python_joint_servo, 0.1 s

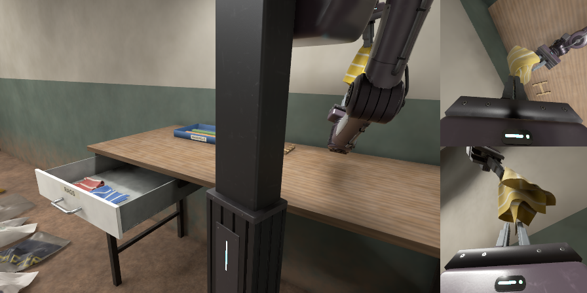R joints -3 -8 -30 62 7 70 20, 485 45 1108, 70 24 68, 58 -75 -33, 16. L joints 126 18 -111 98 -69 19 66, 517 24 1296, 25 -7 -97, -93 25 -26, 3. Torso joints 944. Base. Camera -515 -378 1202, 62 73 -28, 76 -65 0
right.servo_j([-0.045, -0.138, -0.523, 1.074, 0.131, 1.229, 0.352])
right.gripper.move(0.016)
left.servo_j([2.195, 0.309, -1.935, 1.713, -1.205, 0.326, 1.160])
left.gripper.move(0.003)
torso.move(0.944)
base.move(0.000, 0.000, 0.000)

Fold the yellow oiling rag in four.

right.gripper.move(0.001)
left.servo_j([2.195, 0.309, -1.935, 1.714, -1.205, 0.325, 1.161])
left.gripper.move(0.000)
